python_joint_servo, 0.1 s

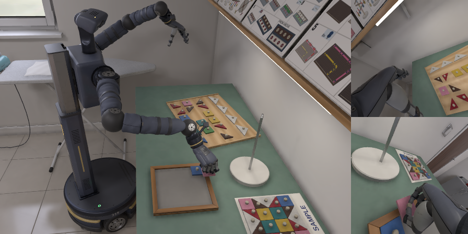R joints 84 108 -97 93 53 -59 72, 321 -748 872, 1 -4 -100, 30 -95 4, 3, tips 18 33 106, 18 57 108, 7 45 63, -10 42 56, -22 42 51. L joints 118 -1 -74 68 76 -101 67, 538 -91 1218, 0 0 -100, -100 0 0, 96, tips 15 12 123, 21 -106 124, 4 -106 125, -13 -107 122, -28 -104 102. Torso joints 624. Base. Camera -251 -1422 1740, 42 72 -56, 87 -49 2
right.servo_j([1.471, 1.888, -1.699, 1.620, 0.925, -1.033, 1.250])
right.gripper.move(0.003)
right.move_thumb(0.018, 0.033, 0.106)
right.move_index(0.018, 0.057, 0.108)
right.move_middle(0.007, 0.045, 0.063)
right.move_ring(-0.010, 0.042, 0.056)
right.move_little(-0.022, 0.042, 0.051)
left.servo_j([2.067, -0.025, -1.299, 1.187, 1.324, -1.766, 1.169])
left.gripper.move(0.096)
left.move_thumb(0.015, 0.012, 0.123)
left.move_index(0.021, -0.106, 0.124)
left.move_middle(0.004, -0.106, 0.125)
left.move_ring(-0.013, -0.107, 0.122)
left.move_little(-0.028, -0.104, 0.102)
torso.move(0.624)
base.move(0.000, 0.000, 0.000)

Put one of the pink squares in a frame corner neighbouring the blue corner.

right.servo_j([1.457, 1.931, -1.700, 1.527, 0.981, -0.959, 1.156])
right.gripper.move(0.000)
right.move_thumb(0.018, 0.038, 0.104)
right.move_index(0.020, 0.051, 0.105)
right.move_middle(0.007, 0.044, 0.063)
right.move_ring(-0.011, 0.042, 0.057)
right.move_little(-0.021, 0.041, 0.052)
